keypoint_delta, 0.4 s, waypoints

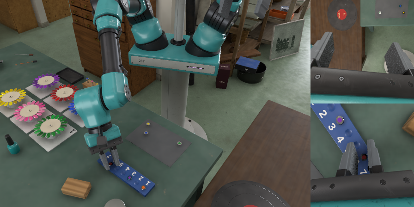R -133 613 456, 26 84 -49, -89 0 -46, 20. L 223 242 657, -27 80 -54, -66 26 71, 94. Camera 644, 0 65 76, 100 0 0

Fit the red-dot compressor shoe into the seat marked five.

R500500500492500495508500504
